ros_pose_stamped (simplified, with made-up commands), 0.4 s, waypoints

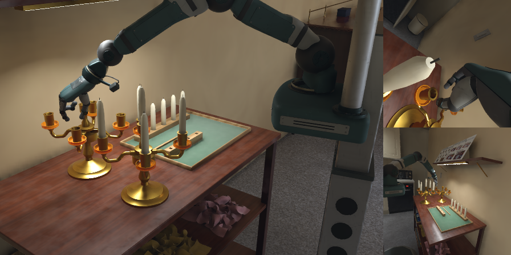R 731 297 1017, 22 -21 -95, 70 72 0, 16, tips 15 25 124, 15 69 125, 6 43 74. Base. Camera -34 1277 1503, 33 -86 -40, -93 -36 2
pose: {position: {x: 0.7313, y: 0.2967, z: 1.0170}, orientation: {x: 0.372, y: 0.915, z: -0.056, w: 0.143}}
gripper: {position: 0.0163}
thumb: {thumb_x: 0.0153, thumb_y: 0.0247, thumb_z: 0.1242}
index: {index_x: 0.0154, index_y: 0.0687, index_z: 0.1254}
middle: {middle_x: 0.0061, middle_y: 0.0435, middle_z: 0.0741}
base: {forward: 0.0000, left: 0.0000, turn_left: 0.000}

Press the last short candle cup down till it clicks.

pose: {position: {x: 0.7315, y: 0.2968, z: 1.0277}, orientation: {x: 0.479, y: 0.876, z: -0.037, w: 0.049}}
gripper: {position: 0.0066}
thumb: {thumb_x: 0.0154, thumb_y: 0.0312, thumb_z: 0.1243}
index: {index_x: 0.0155, index_y: 0.0605, index_z: 0.1255}
middle: {middle_x: 0.0058, middle_y: 0.0430, middle_z: 0.0737}
